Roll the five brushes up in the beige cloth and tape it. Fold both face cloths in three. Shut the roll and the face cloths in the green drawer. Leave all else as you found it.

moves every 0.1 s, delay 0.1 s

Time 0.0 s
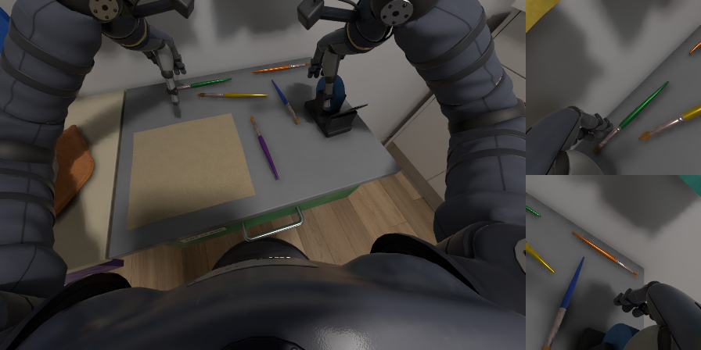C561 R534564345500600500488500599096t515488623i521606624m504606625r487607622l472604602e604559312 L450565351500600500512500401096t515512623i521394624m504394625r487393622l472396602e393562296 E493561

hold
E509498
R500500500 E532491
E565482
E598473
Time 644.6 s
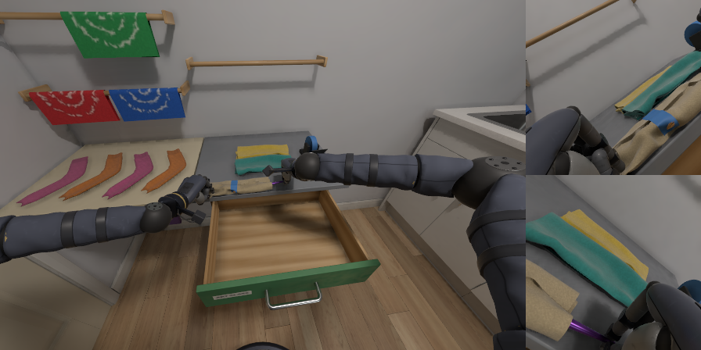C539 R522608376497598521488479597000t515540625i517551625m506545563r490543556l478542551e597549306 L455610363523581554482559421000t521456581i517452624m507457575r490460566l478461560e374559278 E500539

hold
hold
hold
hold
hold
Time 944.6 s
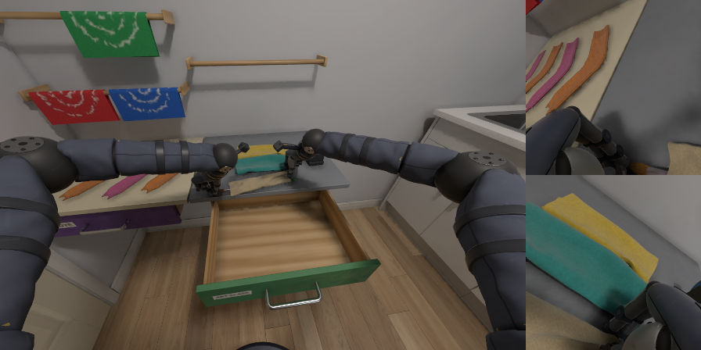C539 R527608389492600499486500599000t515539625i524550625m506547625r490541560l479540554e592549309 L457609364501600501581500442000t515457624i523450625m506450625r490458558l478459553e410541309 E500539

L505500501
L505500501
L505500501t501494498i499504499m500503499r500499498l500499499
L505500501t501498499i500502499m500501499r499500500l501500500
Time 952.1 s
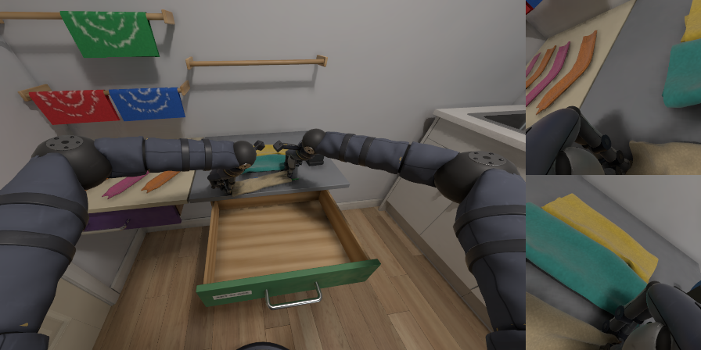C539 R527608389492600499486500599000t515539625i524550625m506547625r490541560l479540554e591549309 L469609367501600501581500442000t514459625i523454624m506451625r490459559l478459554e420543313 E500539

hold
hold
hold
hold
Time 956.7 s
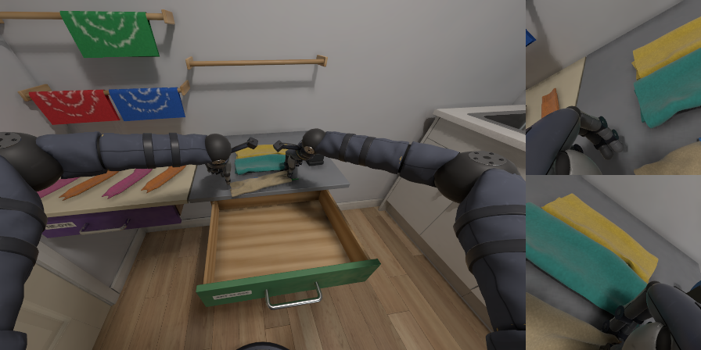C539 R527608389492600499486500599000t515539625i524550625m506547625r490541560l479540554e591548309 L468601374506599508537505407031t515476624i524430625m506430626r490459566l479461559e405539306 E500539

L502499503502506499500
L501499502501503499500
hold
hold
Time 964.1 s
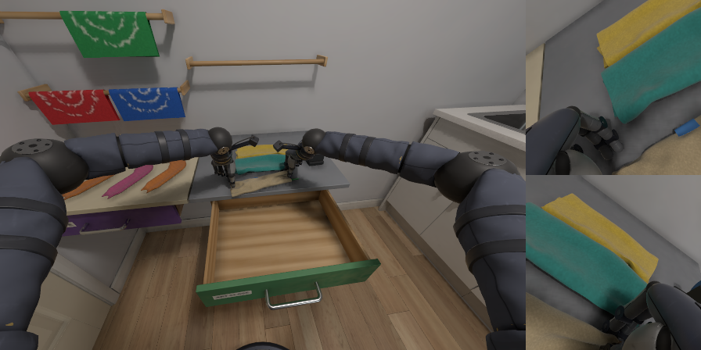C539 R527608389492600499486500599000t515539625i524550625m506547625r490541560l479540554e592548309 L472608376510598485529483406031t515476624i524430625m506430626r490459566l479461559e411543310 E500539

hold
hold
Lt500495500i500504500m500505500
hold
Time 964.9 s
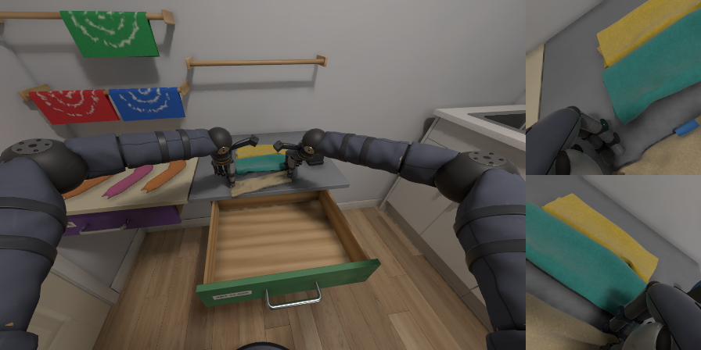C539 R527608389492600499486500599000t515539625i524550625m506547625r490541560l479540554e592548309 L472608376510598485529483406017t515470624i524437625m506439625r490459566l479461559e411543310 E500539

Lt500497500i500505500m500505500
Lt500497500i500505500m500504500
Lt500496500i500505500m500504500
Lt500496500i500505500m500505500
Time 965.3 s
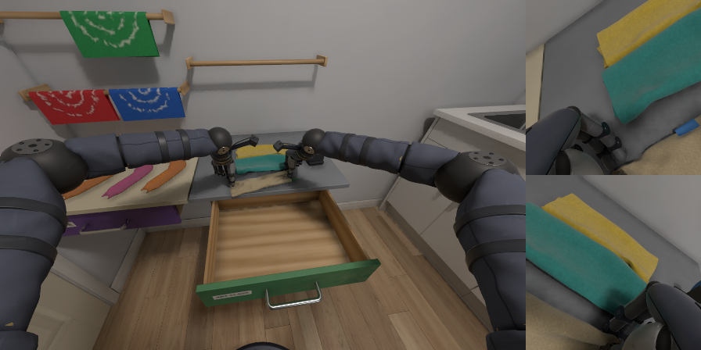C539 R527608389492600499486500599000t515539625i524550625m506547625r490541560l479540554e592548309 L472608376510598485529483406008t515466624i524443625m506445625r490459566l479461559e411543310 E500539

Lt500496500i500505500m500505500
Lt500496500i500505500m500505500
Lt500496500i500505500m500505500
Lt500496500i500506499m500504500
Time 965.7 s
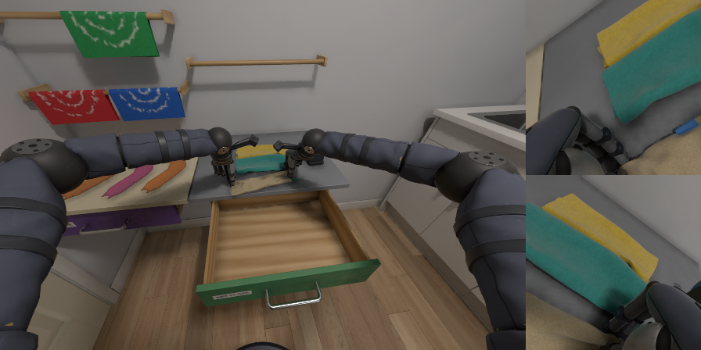C539 R527608389492600499486500599000t515539625i524550625m506547625r490541560l479540554e592548309 L472608376510598485529483406000t515462624i524448626m506450626r490459566l479461559e411543310 E500539

Lt500495500
Lt500494500i499504499
Lt500495499
Lt500491497i498505498m499506497r500500499
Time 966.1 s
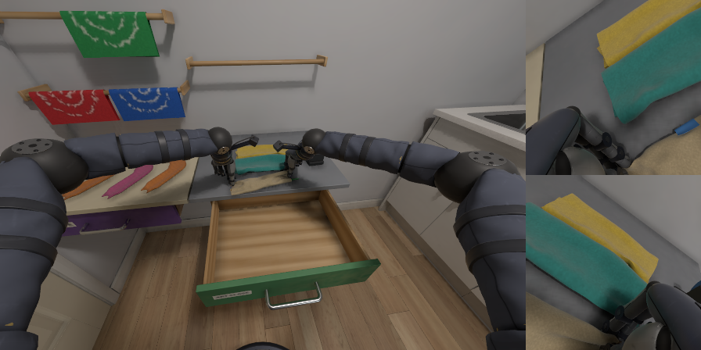C539 R527608389492600499486500599000t515539625i524550625m506547625r490541560l479540554e591548309 L472608376510598485529483406000t515462626i525451625m507451627r490459566l479461559e411543310 E500539

Lt501487495i497507497m499508496r500500497l500500497
Lt501486495i497507497
Lr500500497
Lr500500497l501499498
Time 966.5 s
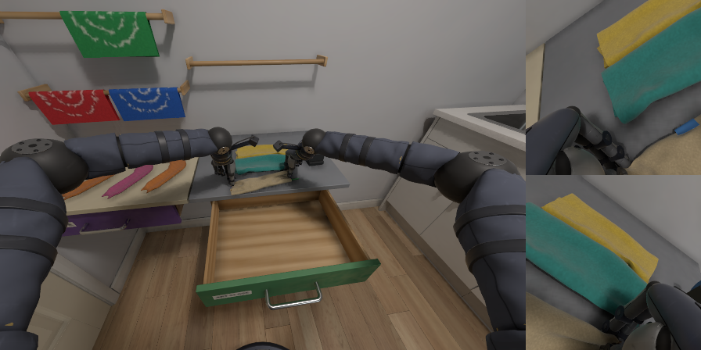C539 R527608389492600499486500599000t515539625i524550625m506547625r490541560l479540554e592548309 L472608376510598485529483406000t515462625i524451625m507452626r490459563l479461557e411543310 E500539

Ll501499498
Lr500500497l501499498
Ll500500498
Lr500499497l500500498
Ll500500498
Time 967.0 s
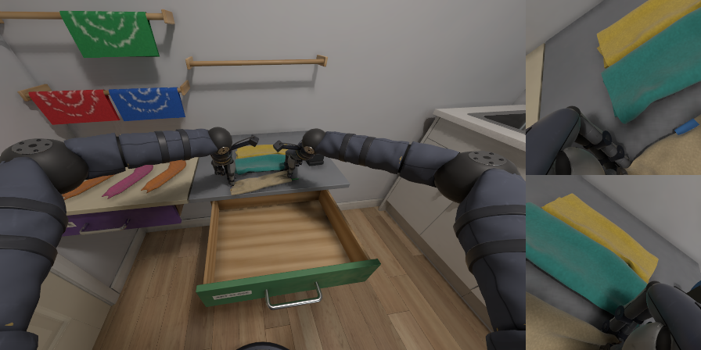C539 R527608389492600499486500599000t515539625i524550625m506547625r490541560l479540554e592548309 L472608376510598485529483406000t515462625i524451625m507452626r490459559l479460554e411543310 E500539

Lr500499498l500499498
Lr500499498
hold
Lr500499499
hold
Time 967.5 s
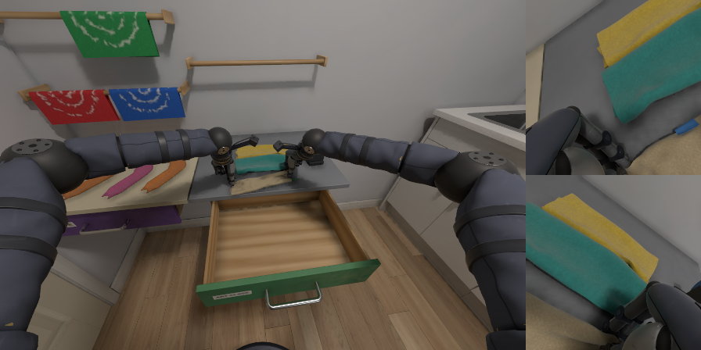C539 R527608389492600499486500599000t515539625i524550625m506547625r490541560l479540554e592548309 L472608376510598485529483406000t515462625i524451625m507452626r490458556l478459551e411543310 E500539

Lt501485495i497508497m499508496
L500499500t501484495
L500498500i497509497
L500497501t501483494
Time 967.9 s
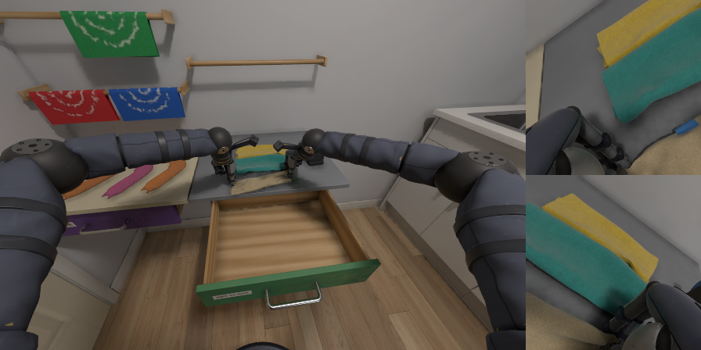C539 R527608389492600499486500599000t515539625i524550625m506547625r490541560l479540554e592548309 L472608376510598485529483406000t515462625i524451625m508452626r490457556l478459551e411543310 E500539

L500496501
L499496501
L499495502
L499495503
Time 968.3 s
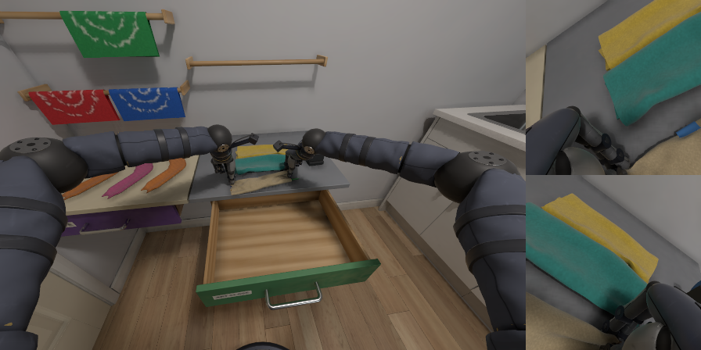C539 R527608389492600499486500599000t515539625i524550625m506547625r490541560l479540554e591548309 L471606377510598485529483406000t515462625i524452625m508452626r490457556l478459551e411542310 E500539

L499495503
L499496503
L499496504
L499496504
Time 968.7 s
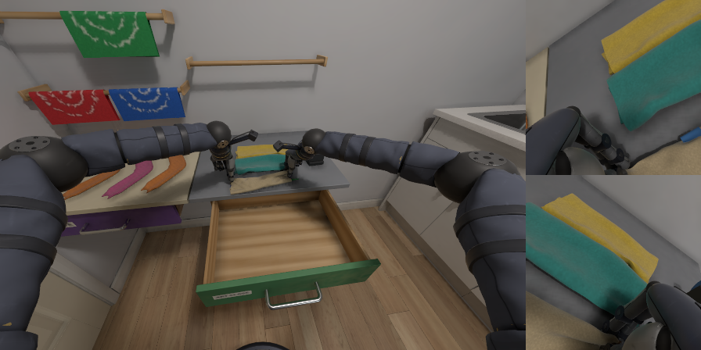C539 R527608389492600499486500599000t515539625i524550625m506547625r490541560l479540554e592548309 L471604379510598485529483406000t515462625i524452625m508452626r490457556l478459551e412542310 E500539

L499497503
L500498502
L500498501
hold
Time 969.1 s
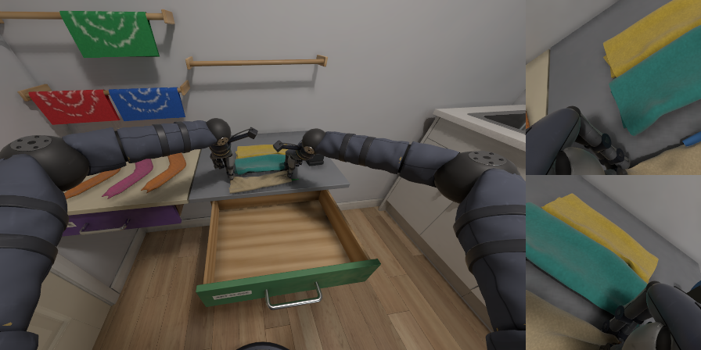C539 R527608389492600499486500599000t515539625i524550625m506547625r490541560l479540554e592548309 L471603380510598485529483406000t515462625i524452625m508452626r490457556l478459551e413541310 E500539

hold
hold
hold
hold
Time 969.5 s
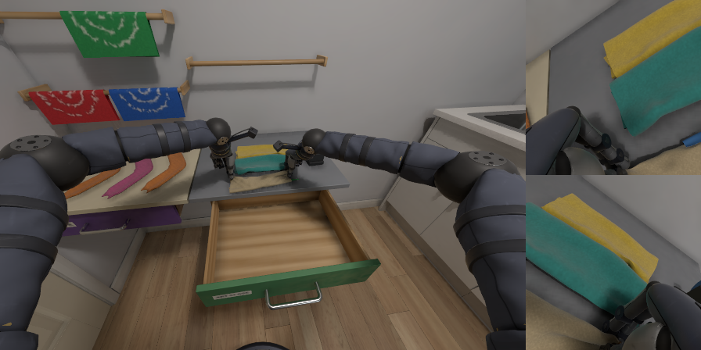C539 R527608389492600499486500599000t515539625i524550625m506547625r490541560l479540554e592548309 L471603380510598485529483406000t515462625i524452625m508452626r490457556l478459551e413541310 E500539

hold
hold
hold
hold
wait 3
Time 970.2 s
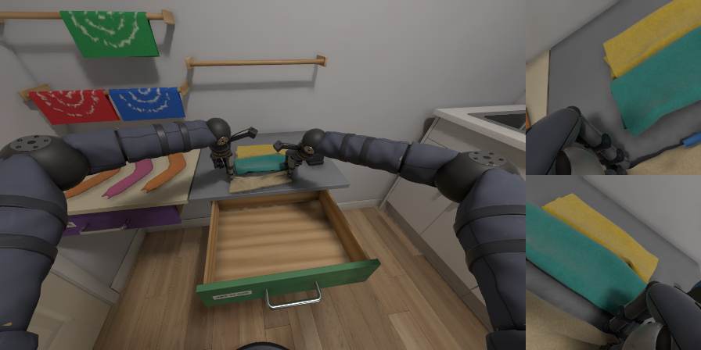C539 R527608389492600499486500599000t515539625i524550625m506547625r490541560l479540554e591548309 L471603380510598485529483406000t515462625i524452625m508452626r490457556l478459551e412541310 E500539

hold
hold
hold
hold
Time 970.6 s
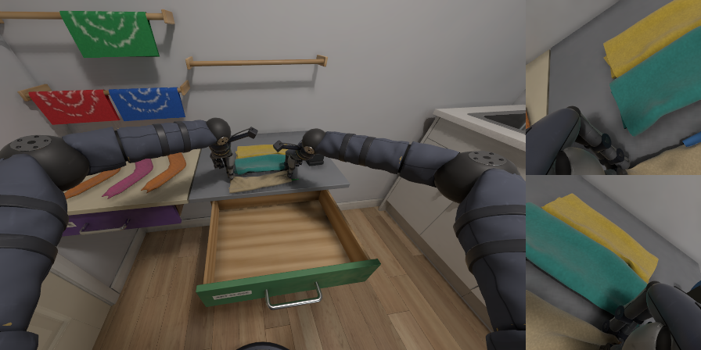C539 R527608389492600499486500599000t515539625i524550625m506547625r490541560l479540554e591548309 L471603380510598485529483406000t515462625i524452625m508452626r490457556l478459551e412541310 E500539

hold
L500500500
L500501501501500500500
L500503502503500501500
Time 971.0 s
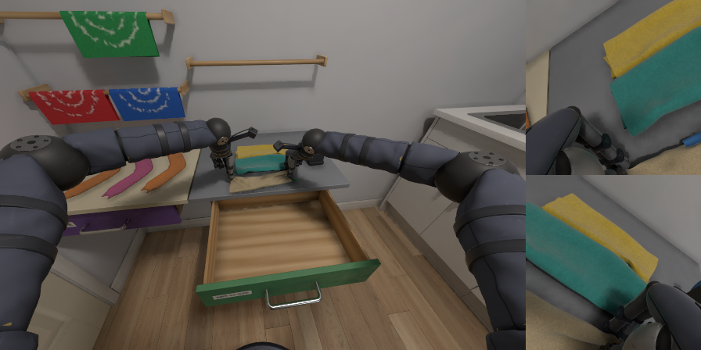C539 R527608389492600499486500599000t515539625i524550625m506547625r490541560l479540554e591548309 L471603380510598485529483406000t515462625i524452625m508452626r490457556l478459551e413541310 E500539

L500504503504500501500
L500504504504500501500
L499504504504500501500
L499504503503500501500
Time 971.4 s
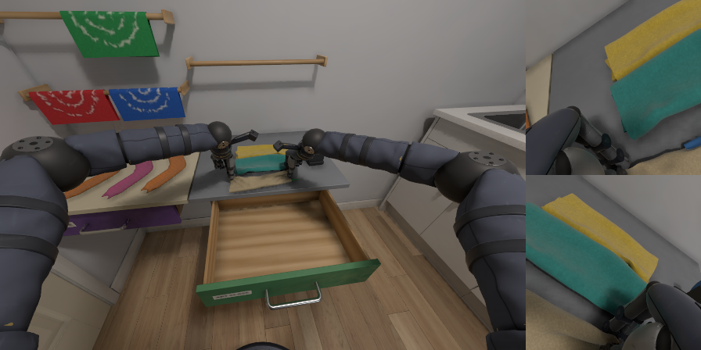C539 R527608389492600499486500599000t515539625i524550625m506547625r490541560l479540554e592548309 L471605382508599491529489405000t515462625i524452625m508452626r490457556l478459551e412542310 E500539

L499504503502500501500
L500505502
L500504502
L500503502
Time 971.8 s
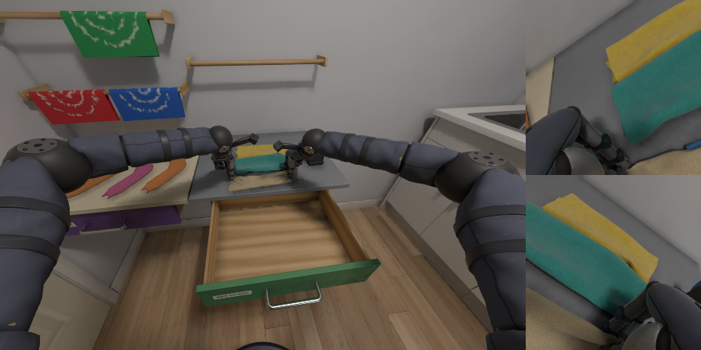C539 R527608389492600499486500599000t515539625i524550625m506547625r490541560l479540554e591548309 L470607383507599493529491405000t515462625i524452625m508452626r490457556l478459551e413543310 E500539

hold
L500501500
hold
hold
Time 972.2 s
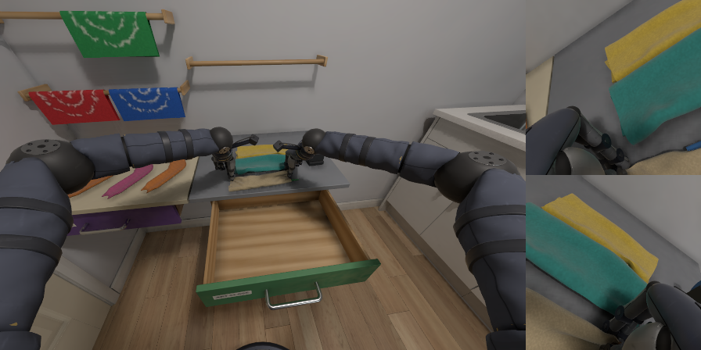C539 R527608389492600499486500599000t515539625i524550625m506547625r490541560l479540554e591548309 L470608383507599493529491405000t515462625i524452625m508452626r490457556l478459551e413544310 E500539

hold
Lt501484494i498506497m498506496
Lt501491497i500498501m499499498r500502502l501501503
Lt500500498i499496499m500491499r500502507
Lt500503499i501489501m499489500r500501505l500501505
Lt500505500i500489500m499490500r500501503l500501503
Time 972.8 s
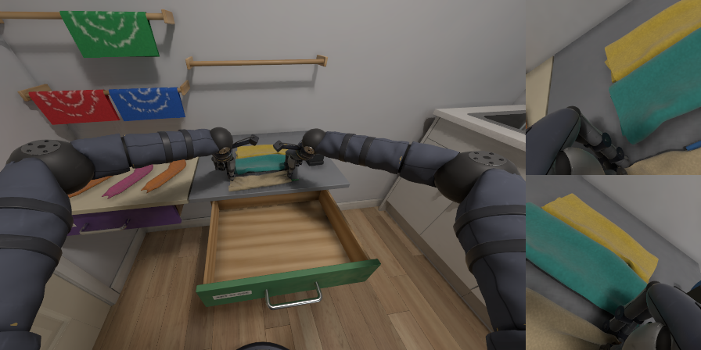C539 R527608389492600499486500599000t515539625i524550625m506547625r490541560l479540554e591548309 L470608383507599493529491405000t515462624i523449625m507447625r490460560l479460554e413544310 E500539

Lm499495500r500500502
Li500497500r500500502l500500502
Lr500500502l500500502
Li500501500r500500502
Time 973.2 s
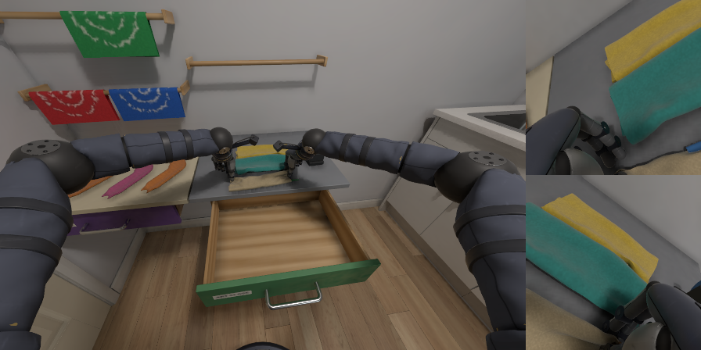C539 R527608389492600499486500599000t515539625i524550625m506547625r490541560l479540554e592548309 L470608383507599493529491405011t515466624i524440626m506440625r490460564l478460558e413544310 E500539

Lr500500502l500500501
Lr500500502l501500501
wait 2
L500499500t500504500i500496500m500496500
L500498499t500508500i500492500m500493500
L500497499t500507500i500493500
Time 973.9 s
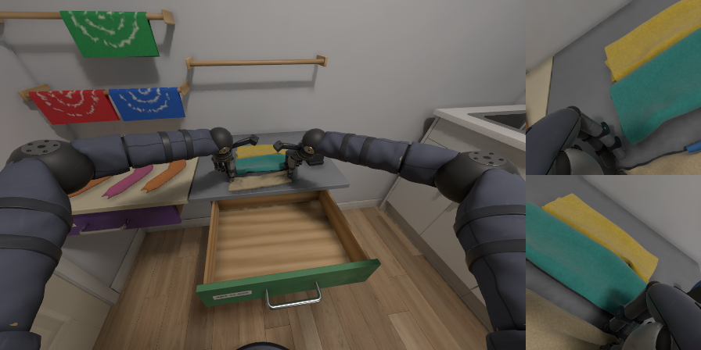C539 R527608389492600499486500599000t515539625i524550625m506547625r490541560l479540554e592548309 L470608383507599493529491405015t515468625i524438626m506438625r490460566l479460559e413543310 E500539

L500497498
L500496498
L500495498e500494499
L501495498
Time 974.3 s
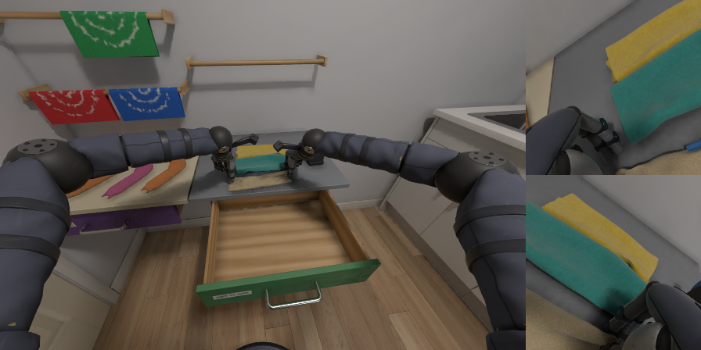C539 R527608389492600499486500599000t515539625i524550625m506547625r490541560l479540554e592549309 L470606382507599493530491405026t515474624i524433626m506433625r490460566l479460559e413542310 E500539

L501496498
L500497498
L500498499
hold
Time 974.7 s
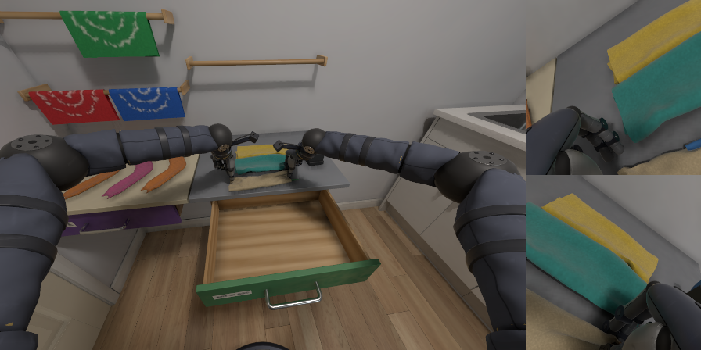C539 R527608389492600499486500599000t515539625i524550625m506547625r490541560l479540554e592548308 L470605382507600493529491405026t515474624i524433626m506433625r490460566l479460559e412541310 E500539

hold
hold
hold
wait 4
L500500500500501500500t500497500i500502500m500501500
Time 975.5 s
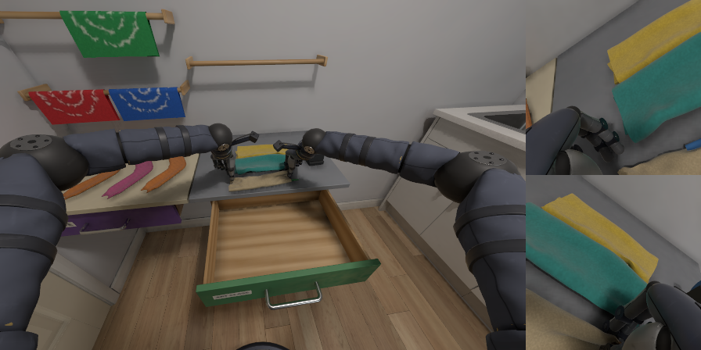C539 R527608389492600499486500599000t515539625i524550625m506547625r490541560l479540554e592548308 L470605382507599493529491405026t515474624i524433626m506433625r490460566l479460559e412541310 E500539

L500501500500502500500t501496500
L500503499501504501500t501491498i500504499m500503499r500500498l500500499
L501504499501506501500t500498500i500501500m501500500r499500500l500500501
L501505500501506501500t500496499i500503500m500502500r500500499l500501500
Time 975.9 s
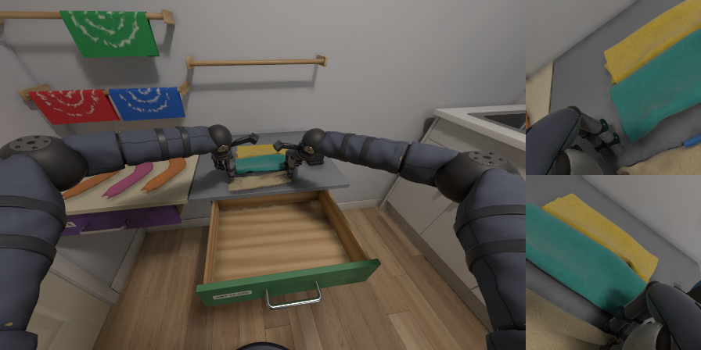C539 R527608389492600499486500599000t515539625i524550625m506547625r490541560l479540554e592548309 L471606382506600494524492403017t516467624i524436625m506435625r490460565l479460559e412542310 E500539

L501505500501504501500t499502501i500501501m500502501r500500501l500500501
L500505500500502501500t500498500i500502500m500502500
L500504500500501500500t500502501i500500499m500501500
L501504500i500500499
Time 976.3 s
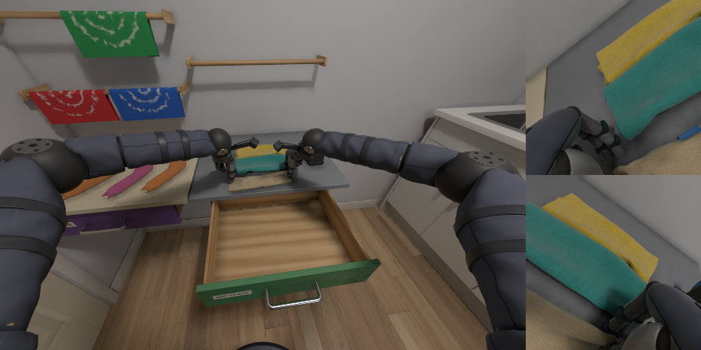C539 R527608389492600499486500599000t515539625i524550625m506547625r490541560l479540554e591548308 L471608382505600494520493402015t515467624i524438625m506437625r490460566l479461560e411543310 E500539

L500503499t500502500i500499500
L500502499
L500502500
hold
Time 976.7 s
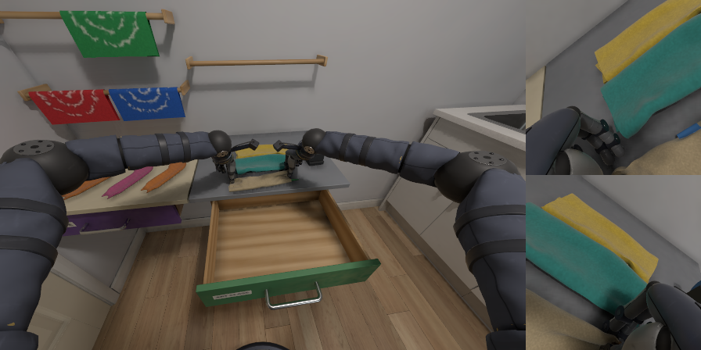C539 R527608389492600499486500599000t515539625i524549625m506547625r490541560l479540554e592548309 L471609382505600494520493402017t515469624i524436625m506437625r490460566l479461560e411543310 E500539

hold
Lt500501500
hold
hold
Lt500501501
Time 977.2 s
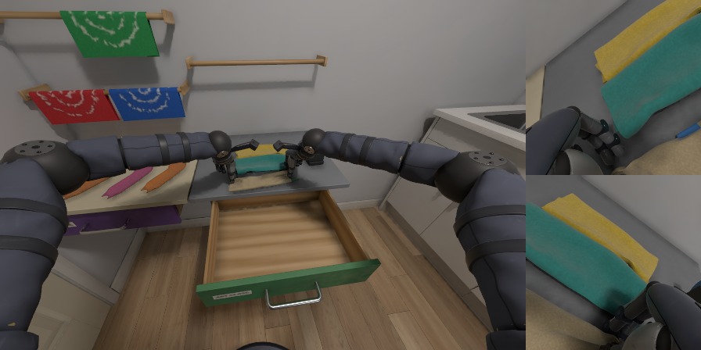C539 R527608389492600499486500599000t515539625i524549625m506547625r490541560l479540554e592548309 L471609382505600494520493402017t515469624i524436625m506437625r490460566l479461560e411543310 E500539

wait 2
Lt500502500
hold
Lt500496500i500503500m500503500
Lt500495500i500505500m500505500
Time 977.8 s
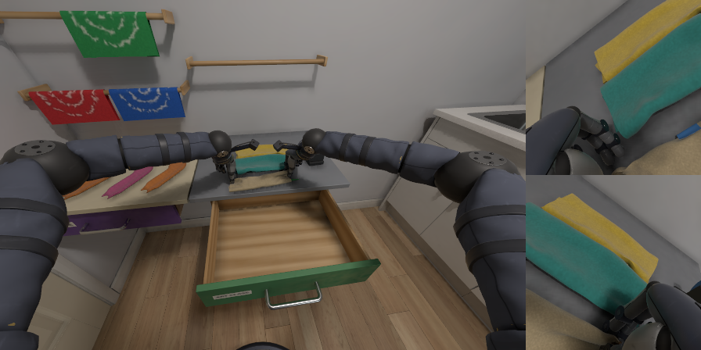C539 R527608389492600499486500599000t515539625i524549625m506547625r490541560l479540554e592548309 L471609382505600494520493402018t515470624i524437625m506437625r490460566l479461560e411543310 E500539

Lt500495500
Lt500495500i500505500m500505500
Lt500495500i500505500m500505500
Lt500495500i500505500m500505500
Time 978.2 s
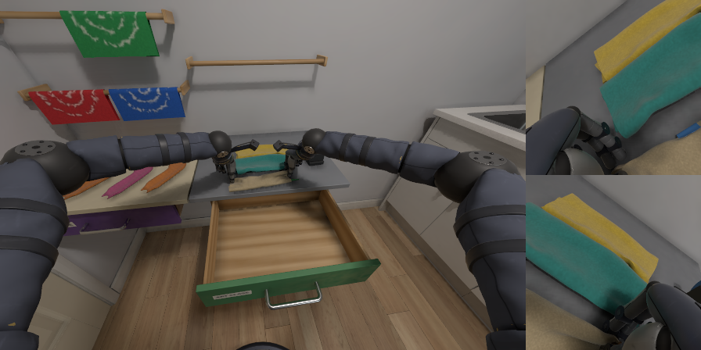C539 R527608389492600499486500599000t515539625i524549625m506547625r490541560l479540554e592548308 L471609382505600494520493402005t515463625i524443625m506443625r490460566l479461560e411544310 E500539

Lt500495500i500505500m500505500
Lt500494500i500505500m500505500
Lt500494500i500506500m500505500
Lt500493499i500506498m500506499
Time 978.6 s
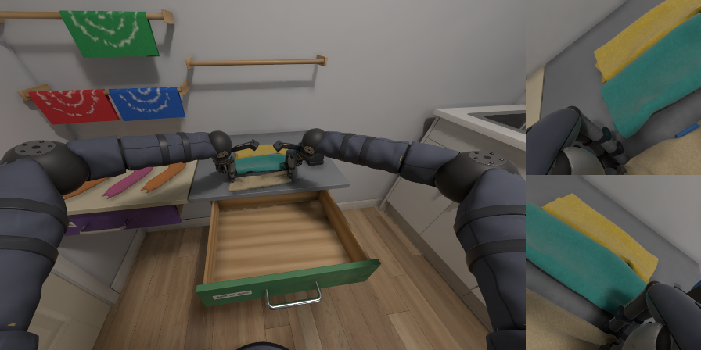C539 R527608389492600499486500599000t515539625i524549625m506547625r490541560l479540554e592548309 L471609382505600494520493402000t515460626i524447626m506448626r490460566l479461560e411543310 E500539

Lt500493497i499504498m500504498
Lt501485496i497507498m499508497r500500498l500500498
Lt501482494i497508497m499509496r500500497
Lr500500497l501500497
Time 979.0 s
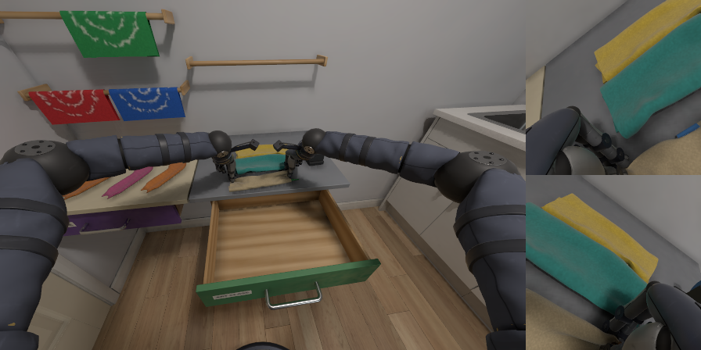C539 R527608389492600499486500599000t515539625i524549625m506547625r490541560l479540554e591548309 L471609382505600494520493402000t515460626i524450626m507450627r490460565l479461559e411543310 E500539

Lr500500497
Lr500500497l501499498
Lr500500497l500500498
Lt501482495r500500497l500500498
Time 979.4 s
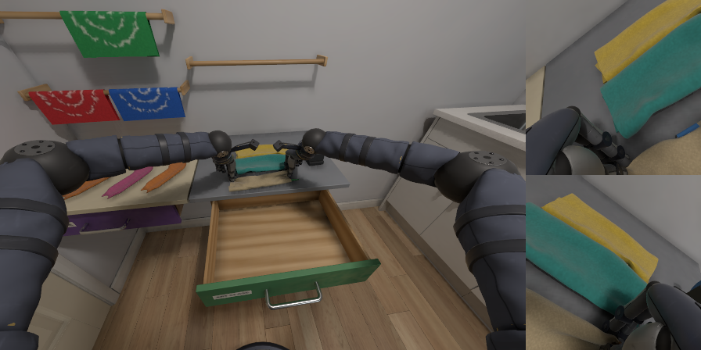C539 R527608389492600499486500599000t515539625i524549625m506547625r490541560l479540554e591548309 L471609382505600494520493402000t515459626i525450626m507452626r490460561l479460555e411543310 E500539

Lt501480493i496510496m498507496l500500498
Lr500499497l500499498
Ll500499498
Ll500499498
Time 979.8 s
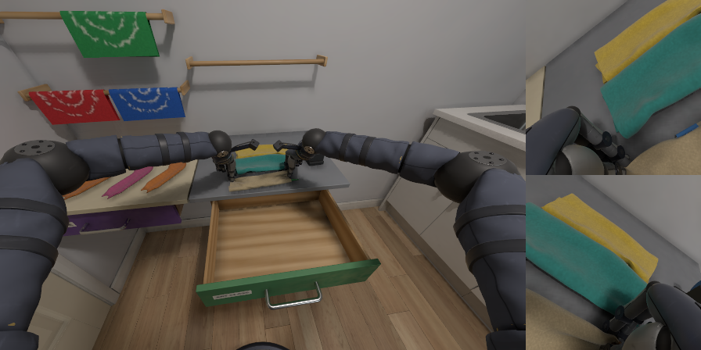C539 R527608389492600499486500599000t515539625i524549625m506547625r490541560l479540554e591548309 L471609382505600494520493402000t514457625i525450626m505452626r490459558l479459553e411543310 E500539

Lt502482494r499499499
Ll500499499
Lr500499499
Lr500498499
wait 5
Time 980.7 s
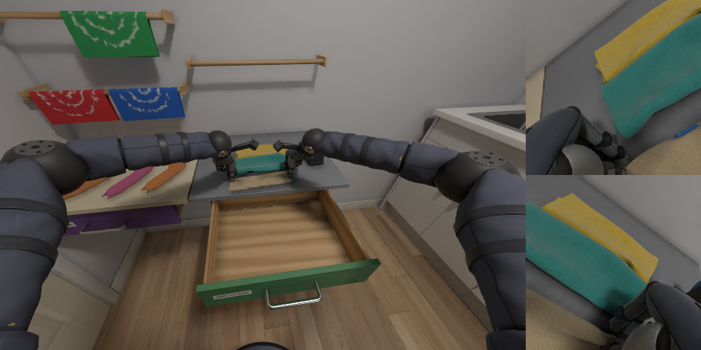C539 R527608389492600499486500599000t515539625i524549625m506547625r490541560l479540554e591548309 L471609382505600494520493402000t514457626i525450626m505452626r490457556l478458551e411543310 E500539

hold
hold
hold
hold
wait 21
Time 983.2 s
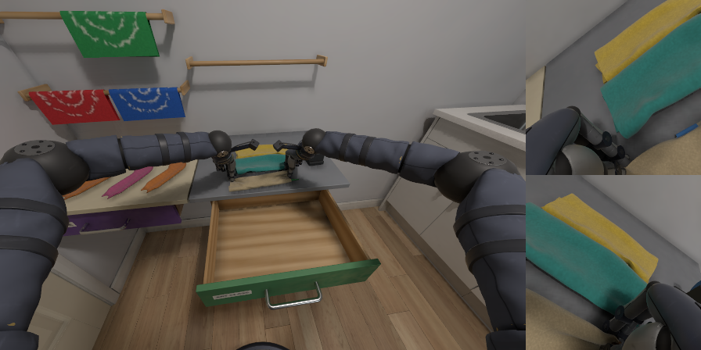C539 R527608389492600499486500599000t515539625i524549625m506547625r490541560l479540554e591548309 L471609382505600494520493402000t514457626i525450626m505452626r490457556l478458551e411543310 E500539

hold
hold
hold
hold
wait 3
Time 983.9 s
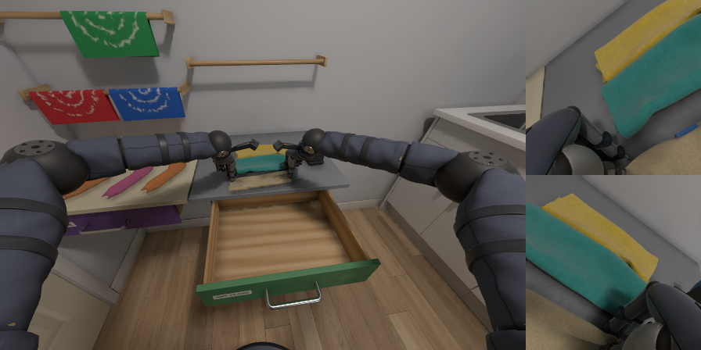C539 R527608389492600499486500599000t515539625i524549625m506547625r490541560l479540554e591548309 L471609382505600494520493402000t514457626i525450626m505452626r490457556l478458551e411543310 E500539

hold
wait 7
R500499500 L500500499
R500498499499499500500 L500499499
R500497498 L501497498501500499500
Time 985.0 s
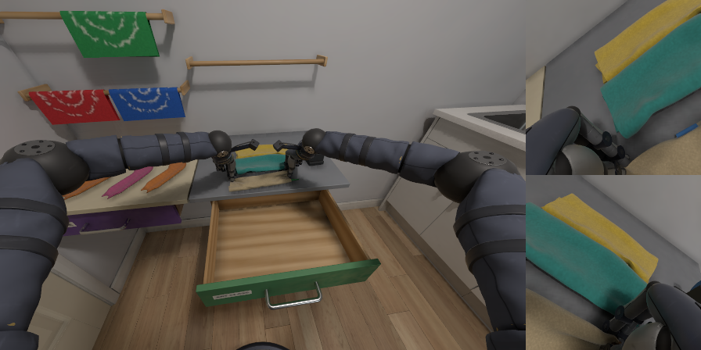C539 R527608389492600499486500599000t515539625i524549625m506547625r490541560l479540554e592548309 L471609381505600494520493402000t514457626i525450626m505452626r490457556l478458551e411543310 E500539

R500496498499500500500 L501495497502500499500
R500495498498500500500 L501494497502500499500
R500494497 L501493497502500499500
R500494497 L501493496502500499500
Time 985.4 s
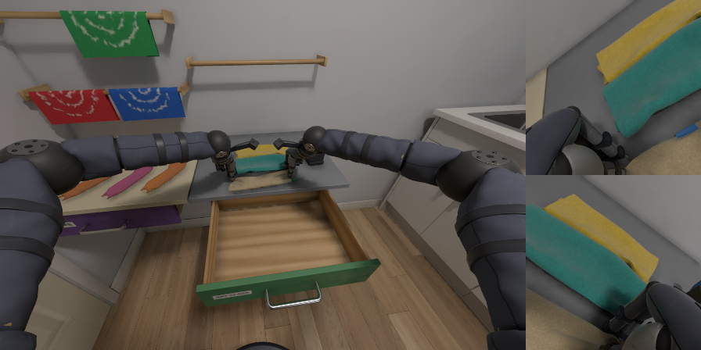C539 R527606388492600496485502599000t515539625i524550625m506547625r490541560l479540554e592547308 L471607380506600496520495402000t514457625i525450626m505452626r490457556l478458551e410542309 E500539

R501494496 L500493496503500499500
R501493495501500500500 L501493495503500500500
R501493495502500501500 L501493494503500500500
R501493494503500501500 L501493494503500501500e497492497
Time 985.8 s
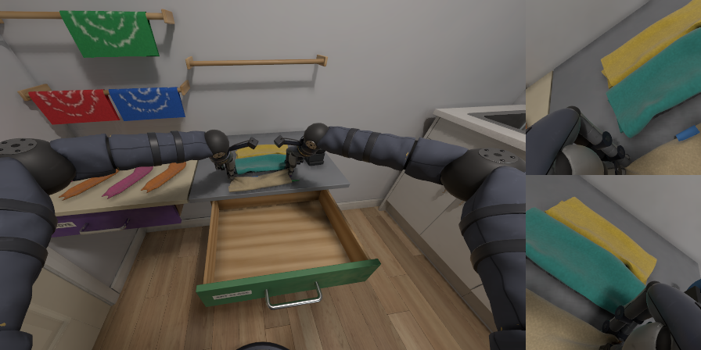C539 R527603386492600497485501599000t515539625i524549625m506547625r490541560l479540554e594546307 L472604379507600501520499402000t514457625i525450626m505452626r490457556l478458551e407541307 E500539

R501493494503500501500 L501493494503500501500
R501493494503500500500 L501493494503500501500
R501494495503500500500 L500495495
R500495496 L501495496501500500500
